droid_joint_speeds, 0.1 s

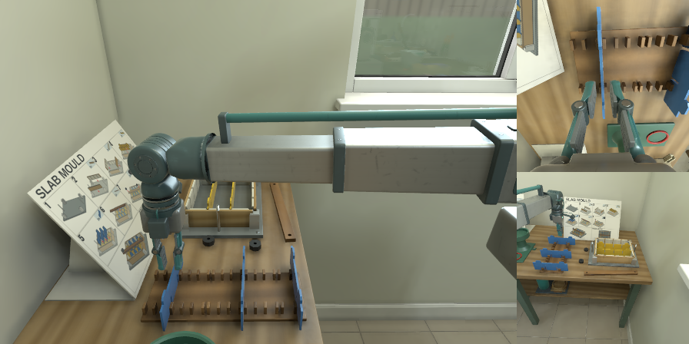R joints -80 85 182 177 0 -85 79, 185 805 101, 0 0 -100, 3 -100 0, 19. Torso joints 706. Base. Camera -334 623 567, 89 1 -45, 1 -100 1

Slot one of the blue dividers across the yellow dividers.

[0.00, -0.06, 0.002, 0.002, 0.00, 0.05, 0.00, 0.80, -0.001, 0.000, 0.000, 0.00]
